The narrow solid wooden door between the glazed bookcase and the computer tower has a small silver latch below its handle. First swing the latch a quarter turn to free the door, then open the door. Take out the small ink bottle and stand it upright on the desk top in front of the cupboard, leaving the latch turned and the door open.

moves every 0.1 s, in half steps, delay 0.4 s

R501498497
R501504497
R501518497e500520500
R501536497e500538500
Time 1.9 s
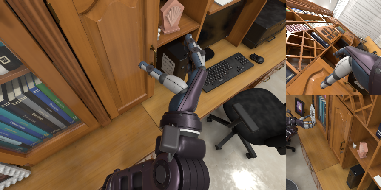C559 R511553305450487585586487549081t513490603i518589604m503590605r489590602l476588586e481622247

R501548497e500550500
R500554496e502556499
R500550496e502552499
R501544497e500546500
R503534496e499536503
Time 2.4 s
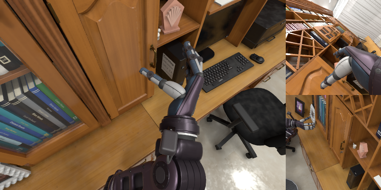C559 R511558305450487585586487549081t513490603i518589604m503590605r489590602l476588586e481626247

R503520496e497520504
Re496504502
R501500497
hold
hold
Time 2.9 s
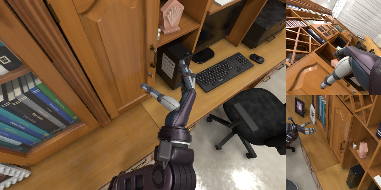C559 R511570305450487585586487549081t513490603i518589604m503590605r489590602l476588586e481638247

hold
R494512510501500493500t500506501i500494501m500493500r500493500l500495503
R488526525501498481500t500512501i500488501m500488500r500488500l500491504
R483542541501498472500i500487501m500488500r500488500l500491504
R482554551501496468500t500512500i500489500m500488500r500489500l501492504
R481562553501496463500t500512500i500489500m500488500r500488500l500488502
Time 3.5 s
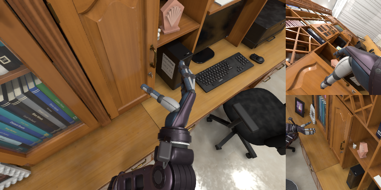C559 R511570305450487585586487549081t513490603i518589604m503590605r489590602l476588586e480639247

R485566551502494462500t500513500i500489500m500488500r500488500l500483502e559582543
R489566547502494462500t500513500i500489500m500488500r500488500e567582541
R494568544502494462500t500511500i500489500m500489500r500489500l500495500
R497568540502492462500t500503500i500498500m500499500r500494500l500498500
R499568539502492462500t501513497i500492498m500496499r500496500l500497500
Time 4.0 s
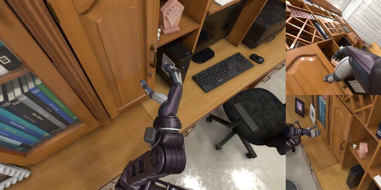C559 R506582316446499584579466551055t513505604i518572606m503573605r490573602l477575591e488654255

R502568538501492463500t500501500i500497500m500499500
R506568536501492463500t501512497i500491498m500494499
R510568531501490463500t500497501i500501500m500498500
R512568530501490463500t500508498i500496499m500498499
R515570528501490463500t499495501i500504501m500500501
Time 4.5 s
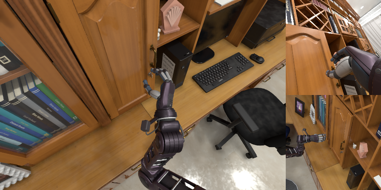C559 R504601328443516581560440554029t513519604i518560605m503562605r490559602l476562592e507673263

R519568526501490463500
R523570526501488463500e613524507
R527570524499488464500t500497501
R528570526499486464500
R529568528499486464500
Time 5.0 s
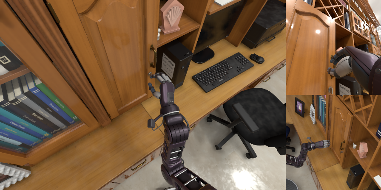C559 R507620337445534576533424557017t513527603i518554604m503557605r490558602l476560592e530686267

R529570532499486464500
R528570535500484466500
R525566543500484466500
R523562547498484467500
R517552543499488473500
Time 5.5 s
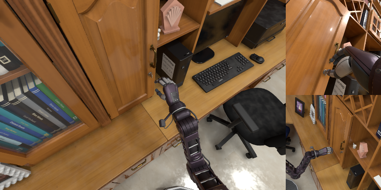C559 R514639345450551570500419559024t512521604i518558605m503557606r490558602l476560592e559689267

R510538531499490480500
R502520517501494488500
hold
hold
hold
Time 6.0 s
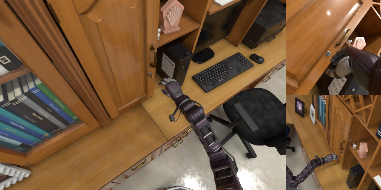C559 R520656356458565564469424557024t512521604i518558605m503557606r490558602l476560592e581682271

hold
hold
R495498496
hold
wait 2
R484500500
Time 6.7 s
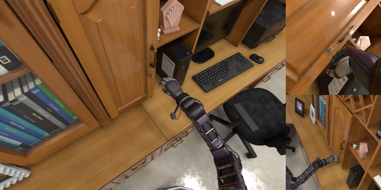C559 R521659358460567563464425556024t512521604i518558605m503557606r490558602l476560592e584679272

R469500501
R462500500
R463498504499502498500
R471494509
R479492516
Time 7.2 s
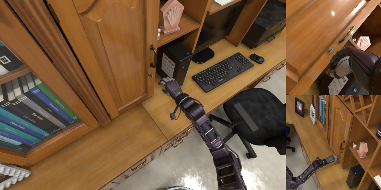C559 R520658358460567563464425556024t512521604i518558605m503557606r490558602l476559592e583680273

R484488517
R488488516
R491486512
R490488510m500502500
R491486509m500502500
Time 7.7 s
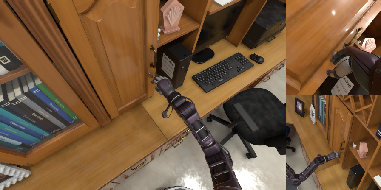C559 R512658360461567563464426557024t512521604i518558605m503557606r490558602l476560592e576680276

R491486509i500506502
Ri500509502m501503500
R496496502500500500500i499507501m501503500
Rm501503500
Ri499505501
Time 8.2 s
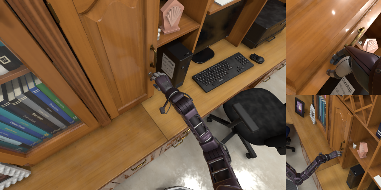C559 R510655363461567563464426557020t512521604i518551604m503556605r490558602l476559592e573678280

Rm501503501
R497496499498500505500
R497496499491500514500i499503500
R496496497486500524500
R496496497482500530500m501503501
R496496497480500534500
R495496496478500535500i498502500
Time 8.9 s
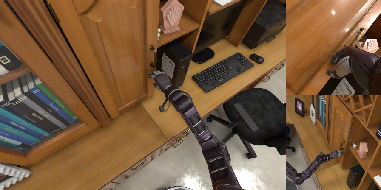C559 R509654364460567562464426557025t512521604i518559606m503557605r490558602l476559592e573677281

R496496497477500537500m502503501
R496496497477500537500
R496494497477500537500
R496494497477500537500
R496496497479500536500i498501499
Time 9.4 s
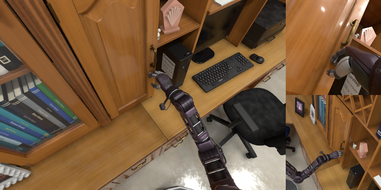C559 R508654364443564552483430569025t512521604i518559606m503558605r490558602l476559592e568680279

R496496497479500536500
R497494499477500537500
R499494498477498537500
R499494498477498537500
R499494498476500536500i498502501
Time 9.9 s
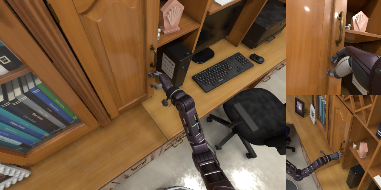C559 R507653363426554541502441581025t512521604i518558606m503558605r490558602l476559592e561683277

R499496498476500536500
R500496500479500536500
R500496500479500536500i498501500
R500496500477500537500
R500496500477500537500
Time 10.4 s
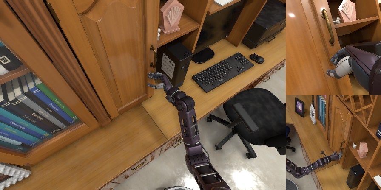C559 R506651362411533531518464592025t512521604i518558605m503558605r490558602l476559592e554685274

R500496500477500537500i498501500
R500496500477500537500
R500496500478500535500
R500498500481500528500
hold
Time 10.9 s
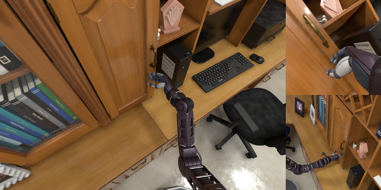C559 R505649362404509526525490596025t512521604i518558605m503558605r490558602l476559592e546686272

R500500500
R500500500499500503500i498500500m502502501
hold
R503500501501500502500
R512502505506500494500
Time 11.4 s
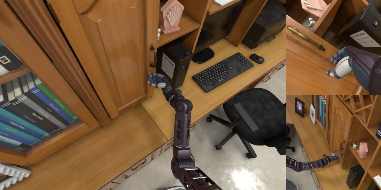C559 R505648362404490527525512596025t512521604i518558605m503558605r490558602l476560592e539686270

R524504510509500488500t500499500i498502500m502504501r500501500l500501500
R539504509509502486500
R552500504506502490500i498504500
R552482490505504497500i498504500
R544458481505506502500
R526426481506510506500i501500500m499499499
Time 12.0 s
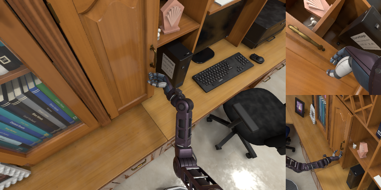C559 R507648363403495526525506597024t512521604i518556605m504557606r490559602l476560592e541686271

R511406494507512508500i501499500m499498499
R500400504507512510500i502499500m499497499
R494406510507512510500i501499500
R480432513504508507500
R466458514503504505500t500505500i500495500m499495500r500495500l500495500
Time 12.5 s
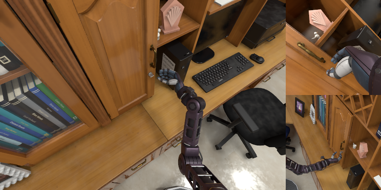C559 R518638361405493531531502595028t512520604i516560605m505561606r490559602l476560592e546686273

R464480513501502502500i500495500
R471492509i500495500m500495500r500494500l501494500
R484496504t500504500i500495500m500495500r500494500l501493500
R494498501t500504500i500495500m500495500r500494500l500494500
Rt500504500i500495500m500495500r500494500l500494499
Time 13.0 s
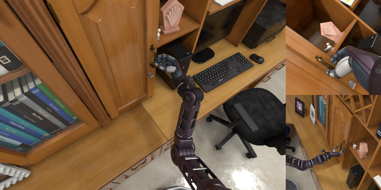C559 R514620365408486537537500593025t512521604i518558605m504558605r490559602l476560592e538678282

Rt500504500i500494500m500495500r500494500l500494499
Rt500505500i500494500m500495500r500494500l500494500
Ri500494500m500494500r500494500l501500500
Rt500505500i500495500m500495500l501501500
R502500487t501507498i500496498m500499499r500496499l500498499
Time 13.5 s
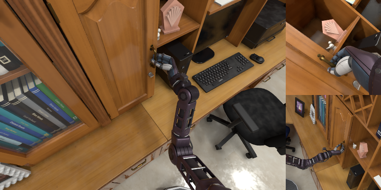C559 R510619367408487538538500593009t512528604i518549606m503549605r489548602l477549592e536676283

R507500476500502500500t502518492i499489495m500497497l499498499
R514498458t504528485i498482491m501494496r501494497
R521498441500504500500t504529484i498481490m501493496l500497499
R522498431500504500500t504530484i498480490m501493497
R523498433500506500500i498483491
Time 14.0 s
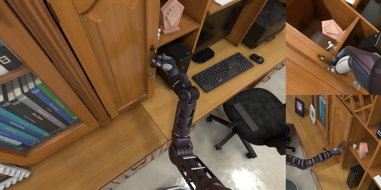C559 R511619366408487538538500592001t513532605i518547607m503544605r489543603l477548592e536676282

R519500442r500499500l501497499
R517500455501504502500
R512498468t501514494i499491496m500498499l501498500
R512498484t499500500i499500500m500501500r500500499l500501500
Rt500498500i500502500m500503500r500503500l500502500
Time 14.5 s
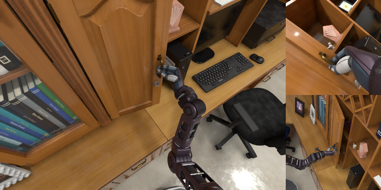C559 R515619351410487541541500591000t513536603i518542605m504539603r490539601l476547592e535682276

Rt500497500i500504500m500505500r500503499l499504500
Rt500491500i500512500m500512501r499516501l500508500
Rt500486500i500516501m500515502r500517501l500512500
Rt500484499i500513500m499514502l500509500
R498500496t500492500i500507500m499510501r501508500l501507500
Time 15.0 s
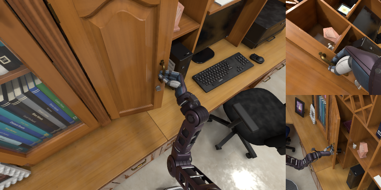C559 R516619346410486542543500590000t513531604i517544605m504541603r489541601l476548592e534684272

R498500496t500499501
Rt500503501m500502500r500502500
R503500496t500497500i500506500m500507500r500507500l500507500
R514500492t500485500i500517500m500516501r500513501l500515500
R527508488499498498500t500484500m500516501r500513501
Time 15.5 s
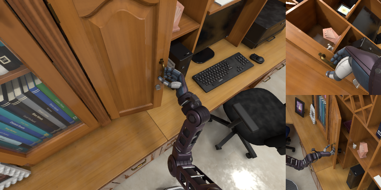C559 R517619346410486542543500590030t512516604i517559605m504558605r490558602l476560592e535684272

R538534486498492492500m500512500r500512500
R538564491496484484500l500504499
R530588497495480478500
R522600502496478475500
R515604503495476473500
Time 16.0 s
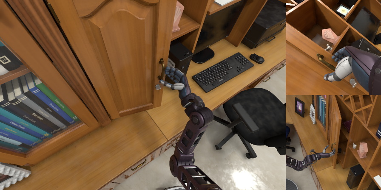C559 R521621345410487541541500591057t512505605i518574605m503574606r490572603l477576592e537685272

R514604504493476474500
R514604504492476473500
R514604506494476472500
R510604510494476472500
R504602520494478472500
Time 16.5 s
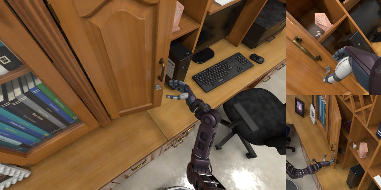C559 R527646344403508523523498597063t512502605i518576605m503577605r490577602l477578590e555691264

R494594540496482472500
R481584553499484473500
R458562545500486479500
R439540522500488484500
R445518478501488488500
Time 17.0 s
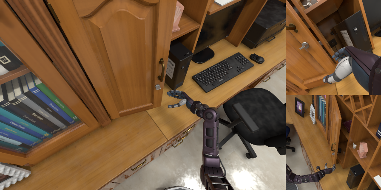C559 R530674347405532502502500600063t512502605i517576605m503577605r490577602l477579590e569691262

R467504438501488493500
R494498412502484495500e530518450
R511498403502482495500e558510444
R517496400502480495500e580498446
R512498400500478496500e570496449
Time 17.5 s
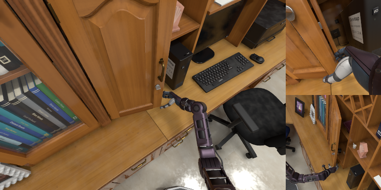C559 R520687351412546490489500599063t512502605i517576605m503577605r490577602l477579590e568687269

R505498400502476495500e565490451
R496498400502476495500e558486453
R487498400501476493500e558480460
R478498400501474493500e552480465
R471498404503476494500e546478475
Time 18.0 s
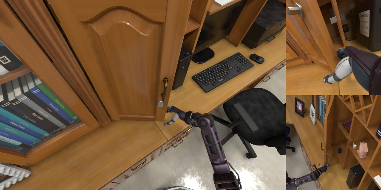C559 R522686326417550477473500596063t512502605i517577605m503577605r490577602l477579590e582689255

R463498406503476494500e543476483
R454498411503476494500e539472501
R449498418503476496500e522482511
R453498434503480496500e501496511
R457498450503484496500
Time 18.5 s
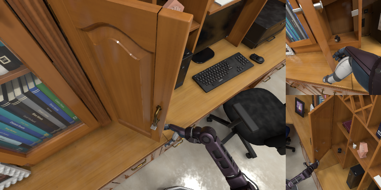C559 R518686300427556462454500589063t512502605i517577605m503577605r490577602l477579590e596685244

R459498458503486496500
R460500460503488496500
R467500468501490497500
R476500477502492499500
hold
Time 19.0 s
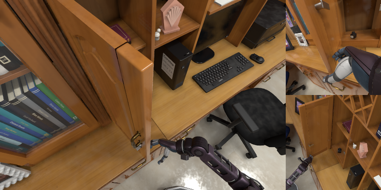C559 R508686283437560451439500579063t512502605i517577605m503577605r490577602l477579590e600682245

R495500496
R497500499
hold
hold
R491502521501504497500
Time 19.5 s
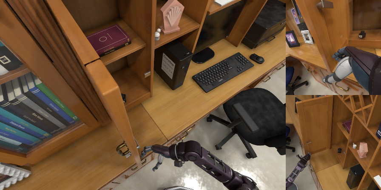C559 R502686276441562448434500575063t512502605i517577605m503577605r490577602l477579590e596684248

R484504547501510497500
R476508574503516496500
R472510592503520496500
R467508599503522496500
R466506602503522496500
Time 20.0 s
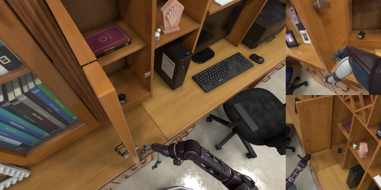C559 R501686279441562449435500576063t512502605i517577605m503577605r490577602l477579590e595684249

R466504602504522495500
R466500602504524495500
R465498600502524495500
R465496600502524495500
R466496602502524495500
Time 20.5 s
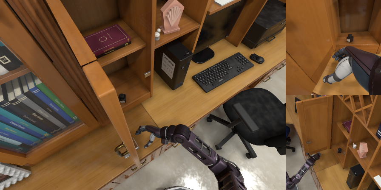C559 R493689305435565461449501586063t512502605i517577605m503577605r490577602l477579590e585685261

R469494603503524496500
R471492602503526496500
R474490603503526494500
R474488603503528494500
R476486599502528495500
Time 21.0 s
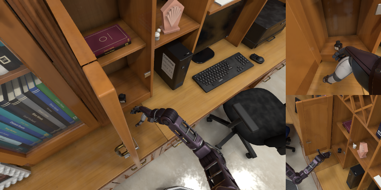C559 R484688332431568475468502595063t512502605i517577605m503577605r490577602l477579590e570683275

R485486581503522496500
R489488560503518496500
R496494530
R498496508
hold
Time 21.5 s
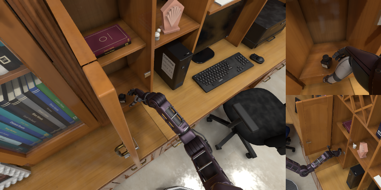C559 R478686359430571492490502599063t512502605i517577605m503577605r490577602l477579590e554674287

hold
hold
R488512499t500503500i500498500m500499500r500498500l500498501
R475524500t501512500i500493500m500497500
R466532500t500504500i500497500m500498500
R464534501t501513499i500493500m500495500
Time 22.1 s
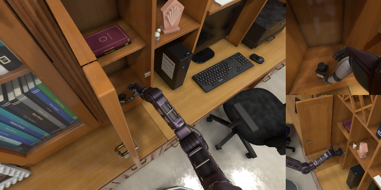C559 R477684365431572496495501600063t512502605i517577605m503577605r490577602l477579590e549670291

R468532499t500495500i500503500m500499500
R471528497m500501500
R478522498m500502500
R485516497t500506500i500493500m500494500r500494500l500496501
R492508498t500511500i500488500m500488500r500488500l500488501
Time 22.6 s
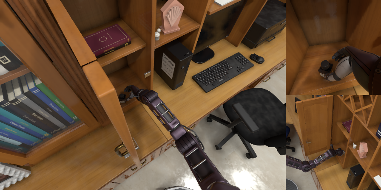C559 R471691366431572496495501600051t513509605i517572605m503574605r490575602l477577591e543670290

R494504497i500488500m500488500r500488500l500488500
Rt500510500i500490500m500489500r500488500l500490499
Rt500506499i500498500m500501500r500497500l500498499
Rt501520496i500493499m500499499r500498499
Rt502532490i500487497m500497498r500498499
